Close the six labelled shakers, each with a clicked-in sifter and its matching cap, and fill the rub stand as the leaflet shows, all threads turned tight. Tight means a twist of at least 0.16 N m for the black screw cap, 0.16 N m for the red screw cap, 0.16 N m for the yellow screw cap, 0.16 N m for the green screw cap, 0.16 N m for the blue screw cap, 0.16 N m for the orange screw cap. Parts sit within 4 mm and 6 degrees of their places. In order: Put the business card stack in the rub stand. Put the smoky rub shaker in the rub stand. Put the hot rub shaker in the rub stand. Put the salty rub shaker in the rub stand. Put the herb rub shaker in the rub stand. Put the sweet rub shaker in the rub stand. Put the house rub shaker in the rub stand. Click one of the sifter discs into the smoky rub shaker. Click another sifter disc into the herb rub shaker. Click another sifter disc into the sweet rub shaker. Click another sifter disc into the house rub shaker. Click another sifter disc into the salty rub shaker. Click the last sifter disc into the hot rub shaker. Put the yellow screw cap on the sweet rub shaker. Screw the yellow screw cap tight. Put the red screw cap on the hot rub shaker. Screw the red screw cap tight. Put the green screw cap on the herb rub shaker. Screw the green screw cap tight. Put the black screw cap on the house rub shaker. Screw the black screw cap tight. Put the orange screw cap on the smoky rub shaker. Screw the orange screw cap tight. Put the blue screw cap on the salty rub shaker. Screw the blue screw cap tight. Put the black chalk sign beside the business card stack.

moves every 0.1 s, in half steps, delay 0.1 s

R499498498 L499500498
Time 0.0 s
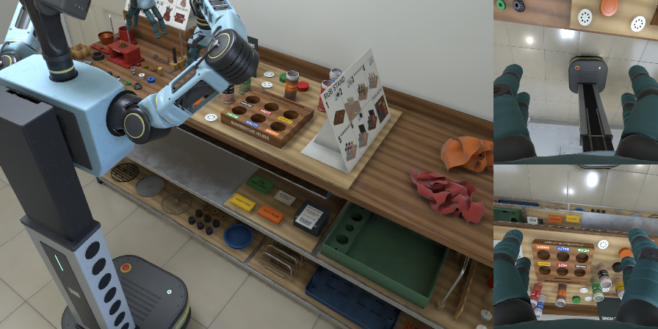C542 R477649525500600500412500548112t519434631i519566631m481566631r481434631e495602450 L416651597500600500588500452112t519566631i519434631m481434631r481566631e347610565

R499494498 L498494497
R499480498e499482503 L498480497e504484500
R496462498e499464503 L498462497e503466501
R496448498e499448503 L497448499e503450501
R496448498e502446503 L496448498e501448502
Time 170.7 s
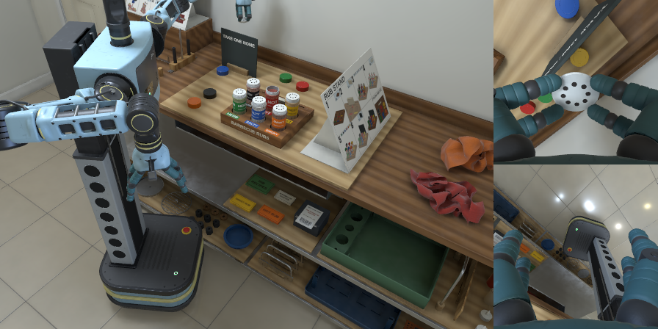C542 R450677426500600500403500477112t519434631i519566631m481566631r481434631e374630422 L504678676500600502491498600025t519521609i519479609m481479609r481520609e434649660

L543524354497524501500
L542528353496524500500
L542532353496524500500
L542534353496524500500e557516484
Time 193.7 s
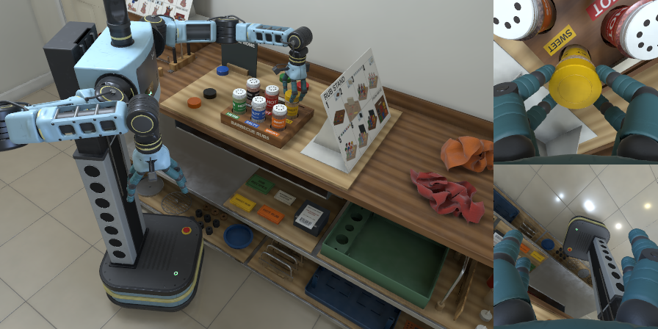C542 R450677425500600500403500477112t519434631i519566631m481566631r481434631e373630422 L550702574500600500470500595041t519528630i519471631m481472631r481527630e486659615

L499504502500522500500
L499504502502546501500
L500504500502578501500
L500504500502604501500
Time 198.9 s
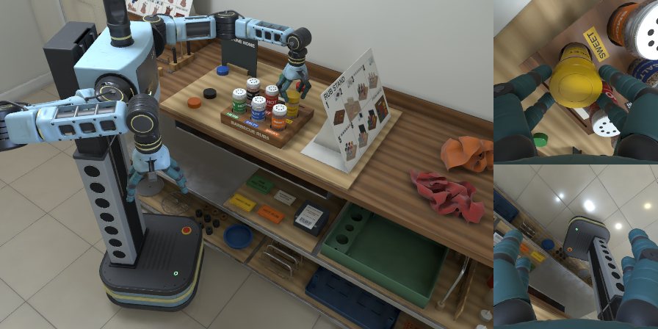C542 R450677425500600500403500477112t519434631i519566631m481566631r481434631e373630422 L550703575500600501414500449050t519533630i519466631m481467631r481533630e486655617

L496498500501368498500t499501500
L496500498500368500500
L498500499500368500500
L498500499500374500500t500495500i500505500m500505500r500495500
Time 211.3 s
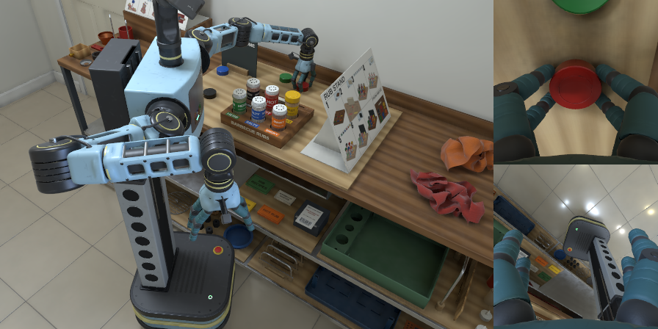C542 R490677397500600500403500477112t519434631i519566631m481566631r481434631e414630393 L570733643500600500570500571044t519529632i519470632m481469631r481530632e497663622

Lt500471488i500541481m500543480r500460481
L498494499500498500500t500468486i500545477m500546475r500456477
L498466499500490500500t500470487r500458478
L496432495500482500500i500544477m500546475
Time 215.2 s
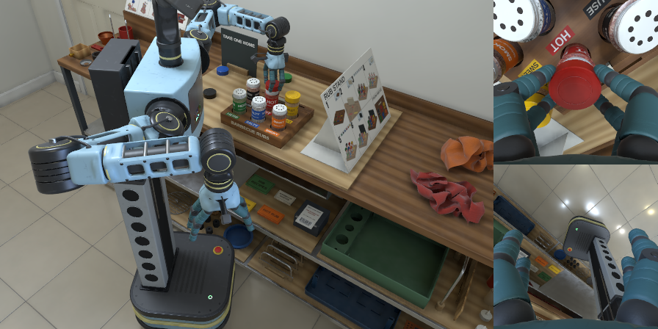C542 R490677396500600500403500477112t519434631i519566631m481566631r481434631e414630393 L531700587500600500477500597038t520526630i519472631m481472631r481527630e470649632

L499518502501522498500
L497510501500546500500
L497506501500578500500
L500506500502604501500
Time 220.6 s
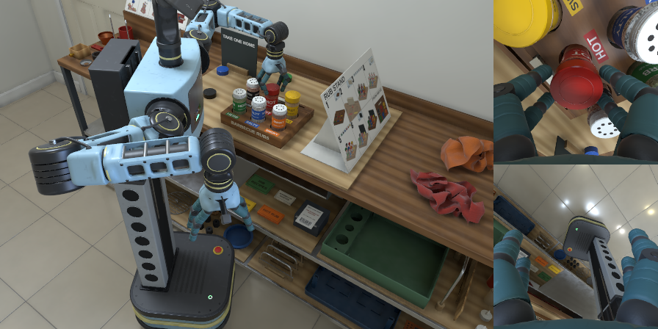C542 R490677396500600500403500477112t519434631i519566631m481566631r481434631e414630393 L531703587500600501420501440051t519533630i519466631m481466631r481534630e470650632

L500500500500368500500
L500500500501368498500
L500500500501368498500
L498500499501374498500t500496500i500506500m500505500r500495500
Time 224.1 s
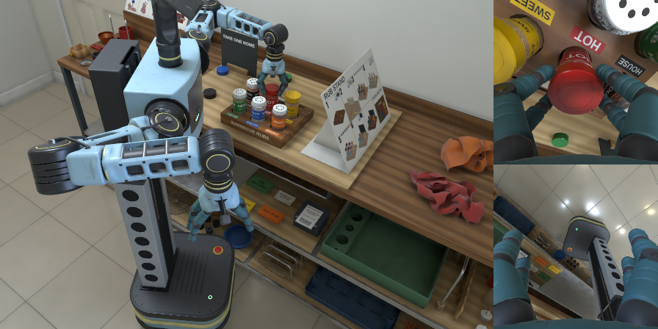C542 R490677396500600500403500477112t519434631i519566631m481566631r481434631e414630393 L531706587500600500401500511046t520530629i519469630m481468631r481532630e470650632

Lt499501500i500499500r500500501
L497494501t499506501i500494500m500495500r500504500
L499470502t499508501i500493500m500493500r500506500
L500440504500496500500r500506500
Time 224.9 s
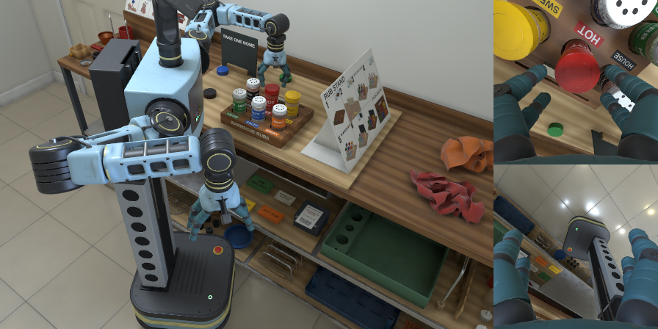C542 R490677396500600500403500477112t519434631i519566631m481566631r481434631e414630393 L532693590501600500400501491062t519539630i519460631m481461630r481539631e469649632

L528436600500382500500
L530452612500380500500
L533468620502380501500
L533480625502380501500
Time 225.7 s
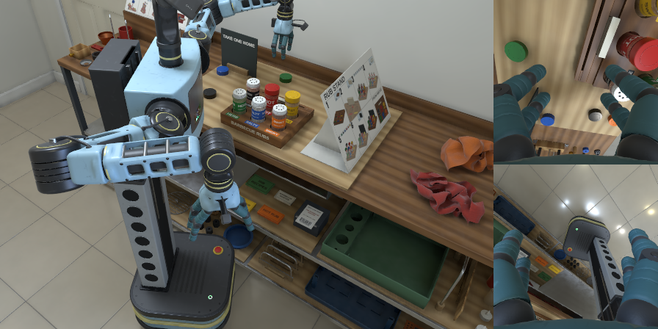C542 R490677397500600500403500477112t519434631i519566631m481566631r481434631e414630393 L543681627500600499487499401064t519540631i519460631m481460631r481539631e470649632

L534528623503378499500
L531540619503378499500
L530556612504380500500
L526572603504380500500
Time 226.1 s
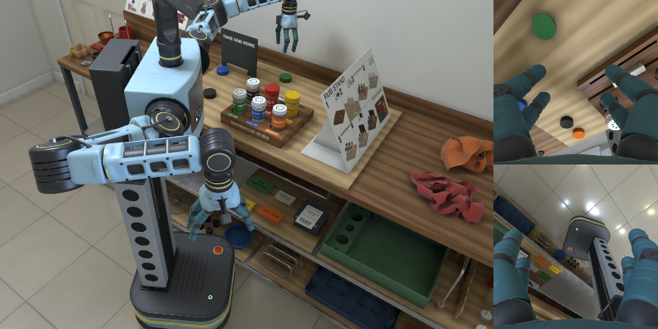C542 R490677397500600500403500477112t519434631i519566631m481566631r481434631e414630393 L548686645500600499550499413064t519540631i519460631m481460631r481539631e476651631

L522590588504380500500
L517602572504380500500e525514495
L511614553503380499500e518514496
L508622538504380497500e513516497
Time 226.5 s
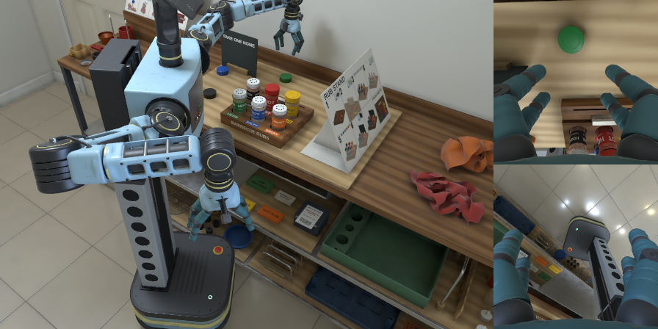C542 R490677397500600500403500477112t519434631i519566631m481566631r481434631e414629393 L552701658499600499592500461064t519540631i519460631m481460631r481539631e482653630

L502624521504380497500e512518499
L500618513503382499500
L497604505503402499500
L496584503503428499500
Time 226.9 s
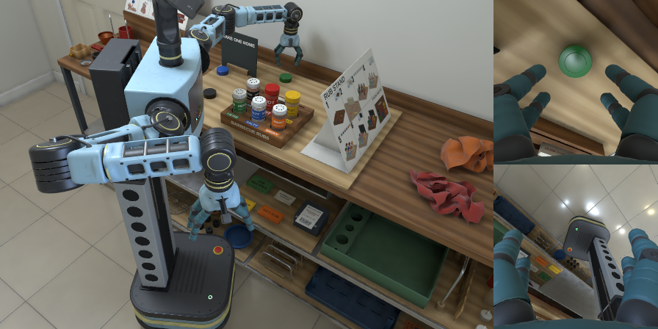C542 R490677397500600500403500477112t519434631i519566631m481566631r481434631e414630393 L553718660500600500599500516064t519540631i519460631m481460631r481539631e484656629

L497554501503458499500
L497528501
L498510499
hold
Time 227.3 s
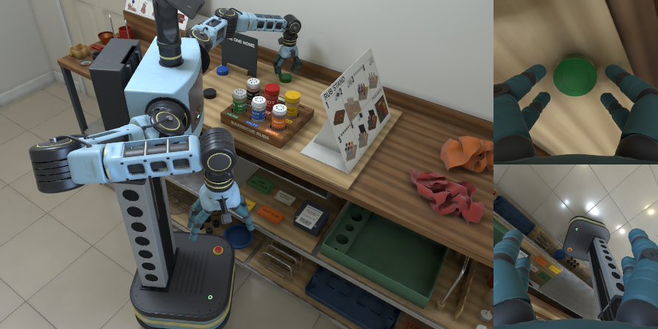C542 R490677397500600500403500477112t519434631i519566631m481566631r481434631e414630393 L553727661500600501592500540064t519540631i519460631m481460631r481539631e484658629

hold
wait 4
L497496496
hold
hold
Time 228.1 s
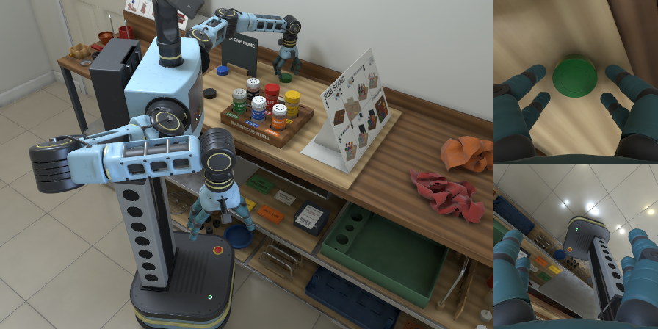C542 R490677397500600500403500477112t519434631i519566631m481566631r481434631e414630393 L552727660500600501592500540064t519540631i519460631m481460631r481539631e484658629

L498498499
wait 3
L498512499
L496524498498500499500
L496532498
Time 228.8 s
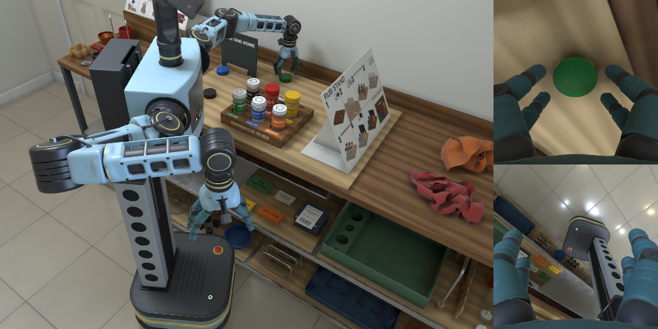C542 R490677397500600500403500477112t519434631i519566631m481566631r481434631e414630393 L553728660500600500592500540064t519540631i519460631m481460631r481539631e485658628

L496532500t499495500i500506500m500505500r500494501
L497522501t499489500i500512500m500511500r500487501
L497512501t500488500i500512500m500512500
L498504499t500489500i500512500m500512500r500489500
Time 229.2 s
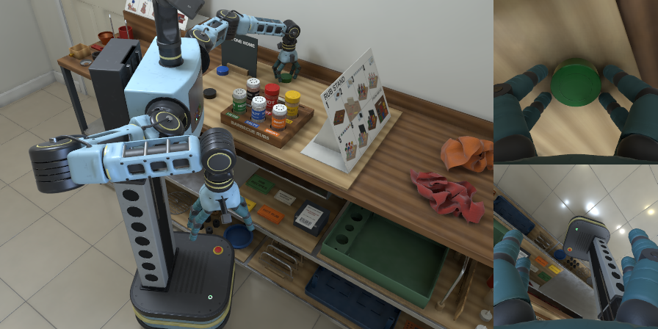C542 R490677397500600500403500477112t519434631i519566631m481566631r481434631e414630393 L552733661500600500592500540051t518533631i519466631m481466632r481532631e485659628

Lt500496499i500506499m500506499r500494499
Lt500486495i500523493m500523493r500477492
Lt500475490i500538483m500538483r500461482
Lt500471487i500544477m500544477r500456476
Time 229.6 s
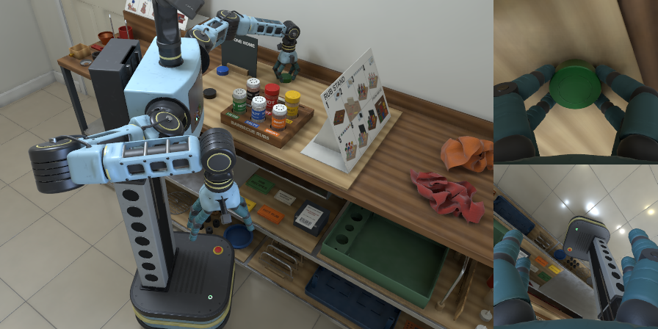C542 R490677397500600500403500477112t519434631i519566631m481566631r481434631e414630393 L552733661500600500592500540039t519527630i519471631m481471631r481527631e485659628

L497494496500496500500t500473489i500543478m500543478r500457477
L497474487500480500500i500543478
L498448472500458500500t499474490r500458478
L496424446500428500500
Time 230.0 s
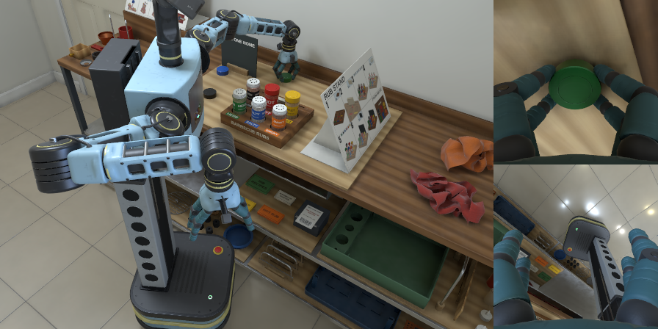C542 R490677397500600500403500477112t519434631i519566631m481566631r481434631e414630393 L552730659500600500588500547039t520526630i519471631m481472631r481527631e484658629

L495412421500404500500
L494408402500388500500
L495410392500380500500
L495412387497376501500
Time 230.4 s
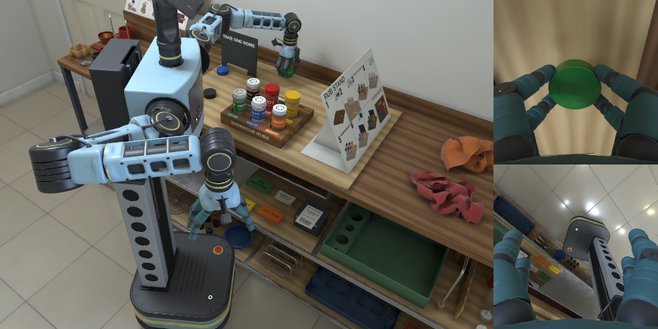C542 R490677397500600500403500477112t519434631i519566631m481566631r481434631e414630393 L552717646501600501550499586039t520526630i519471631m481472631r481527631e477653631

L496414385497374501500
L495416387497374501500
L495422392497376501500
L496434406497376501500
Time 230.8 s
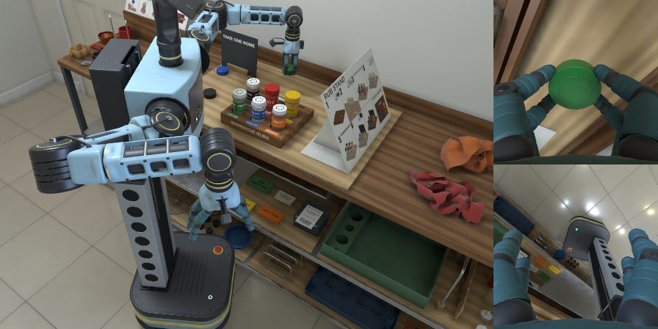C542 R490677397500600500403500477112t519434631i519566631m481566631r481434631e414630393 L551702626501600501477499597039t520526630i519471631m481472631r481527631e475651631

L495448426497382501500
L496466451497412501500
hold
hold
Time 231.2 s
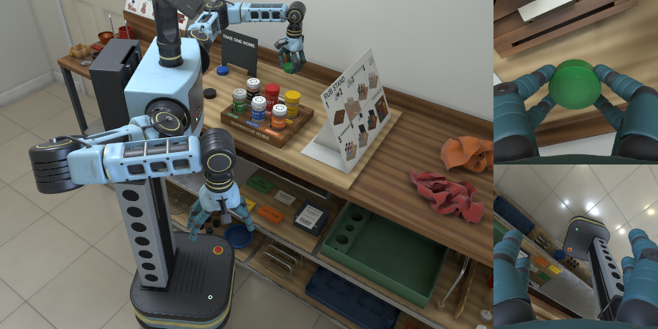C542 R490677396500600500403500477112t519434631i519566631m481566631r481434631e414630393 L551697619500600500436500577039t520526630i519471631m481472631r481527631e476651631

hold
hold
hold
B499499501
B493495509
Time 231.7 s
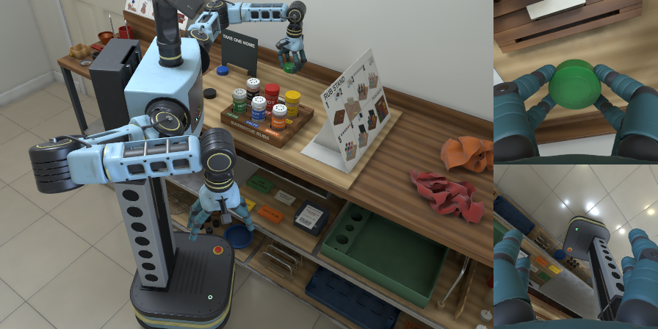C542 R490677397500600500403500477112t519434631i519566631m481566631r481434631e414630393 L551697619500600500435500576039t520526630i519471631m481472631r481527631e476651631

Li501543478m501543478r501458478 B482486524
Lt498475491i501543478m501543478r501458478 B470476540
Li501543478m501543478r501458478 B461468552
Li501543478m501543478r501458478 B456464559
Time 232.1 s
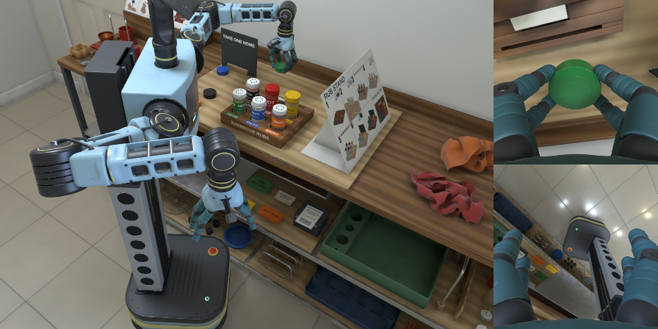C542 R491677396500600500405500469112t519434631i519566631m481566631r481434631e413630384 L533698622500600500429500571039t519526630i519471631m481472631r481527631e451651626

Li501543478m501543478r501458478 B456464559
Li501543478m501543478r501458478 B461468552
Li501543478m501543478r501458478 B470476540
Li501543478m501543478r501458478 B482486524
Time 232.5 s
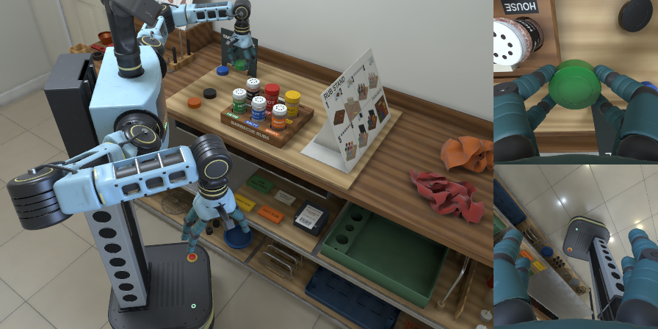C542 R488677390500600500411501454112t519434631i519566631m481566631r481434631e416630369 L491696620501600500418500558039t519526630i519471631m481472631r481527631e417651615

Li501543478m501543478r501458478
Li501543478m501543478r501458478
Li501543478m502543478r502458478
Li502543478m502543478r502458478
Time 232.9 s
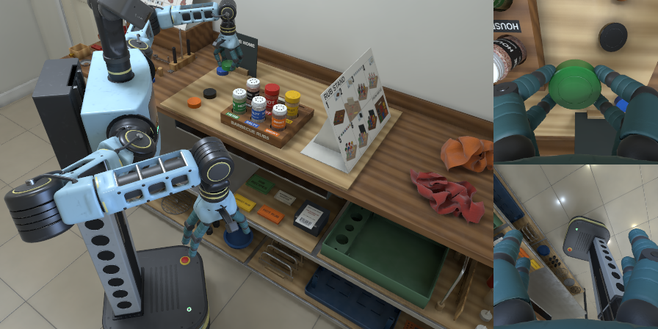C542 R489677391500600500412500452112t519434631i519566631m481566631r481434631e416630367 L489697621500600500417500556039t519526630i519471631m481472631r481527631e413651613

Li502543478m502543478r502458478
Li502543478m502543478r502458478
Li502543478m502543478r502458478
Li502543477m502543477r502458477
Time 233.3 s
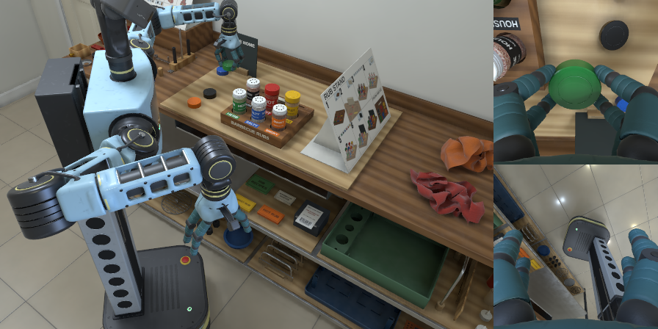C542 R489677390500600500412500452112t519434631i519566631m481566631r481434631e416630367 L489697621500600500417500556039t519526630i519471631m481472631r481527631e413651613

Li502543477m502543477r502458478
Li502543477m502543477r502458478
Li502543478m502543478r502458478
Li502543478m502543478r502458478
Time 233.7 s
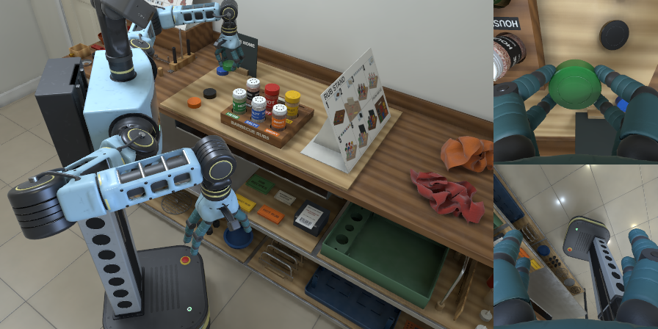C542 R489677391500600500412500452112t519434631i519566631m481566631r481434631e416630367 L489697621500600500417500556039t519527630i519472631m481472631r481527631e413651613

Li502543478m502543478r502458478
L500498497i502543478m502543478r502458478
L503490481500506500500i502543478m502543478r502458478
L508480459500514500500i502543478m502543478r502458478
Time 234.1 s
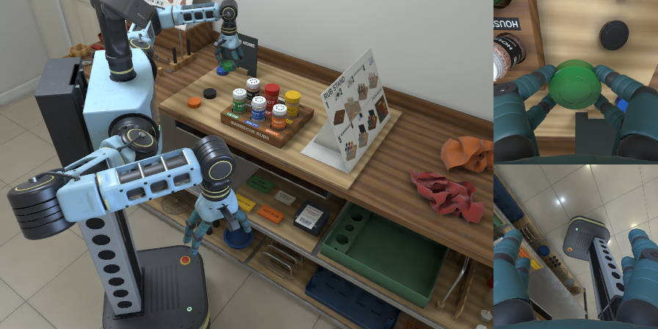C542 R489677391500600500412500452112t519434631i519566631m481566631r481434631e416630367 L489697621500600500418500557039t519527630i519472631m481472631r481527631e413651613

L517472428500524500500i502543478m502543478r502458478
L523470404500530500500i502543478m502543478r502458478
L527472387500536500500i502543478m502543478r502458478
L530476378500538500500i502543478m502543478r502458478
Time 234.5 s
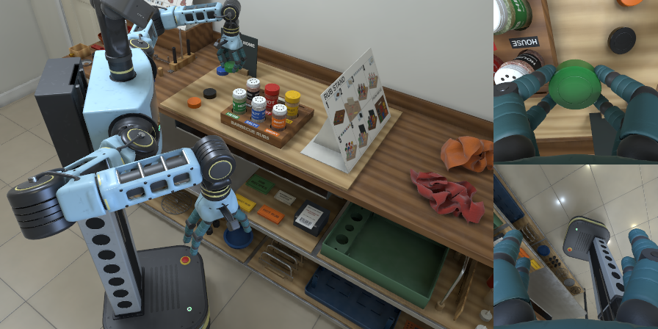C542 R489677391500600500412500452112t519434631i519566631m481566631r481434631e416630367 L492693608500600500427500568039t519527630i519472631m481472631r481527631e418652613

L530482376500538500500i502543478m502543478r502458478
L528490377499538501500i502543478m502543478r502458478
L526504388499538501500i502543478m502543478r502458478
L521520406497538500500i502543477m502543477r502458478
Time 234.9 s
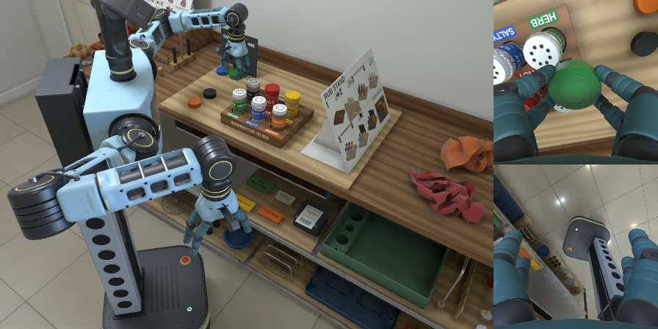C542 R489677391500600500412500452112t519434631i519566631m481566631r481434631e416630367 L498691587500600501445499583039t519527630i519472631m481472631r481527631e428655612

L514536434499532499500i502543477m502543477r502458478
L508544461499526499500i502543477m502543477r502458478
L501534482i502543477m502543477r502458478
Li502543477m502543477r502458478
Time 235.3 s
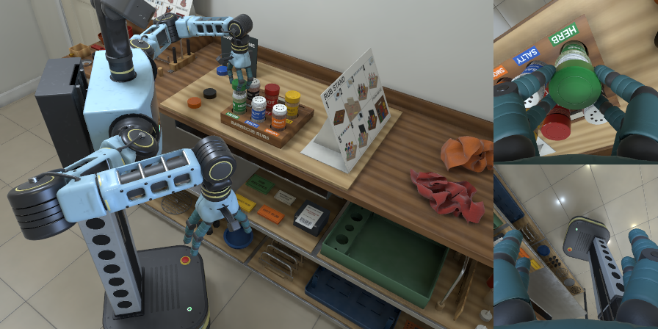C542 R489677391500600500412500452112t519434631i519566631m481566631r481434631e416630367 L500697580500600501456499590039t519527630i519472631m481472631r481527631e432658612

L499508499500504500500i502543477m502543477r502458478
Li502543477m502543477r502458478
Li502543477m502543477r502458478
Li502543477m502543477r502458478
